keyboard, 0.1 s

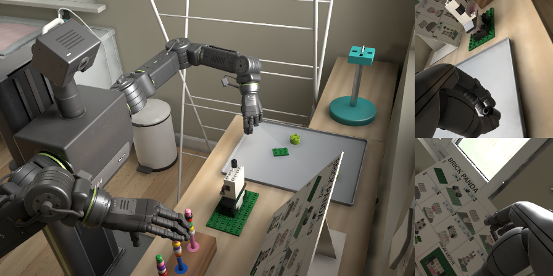R -128 568 461, 34 94 1, 94 -34 3, 81, tips 13 -10 103, 18 89 104, 3 90 105, -11 90 102, -24 88 86. L 70 797 1062, 0 100 0, -3 0 100, 9, tips 13 -27 105, 20 -49 106, 5 -49 105, -8 -33 52, -17 -33 48. Base. Camera 854, -5 61 79, 100 8 0

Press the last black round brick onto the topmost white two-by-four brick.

L> r2 x9 thumb -1 -2 -1 ring 0 0 -1 little 0 0 -2
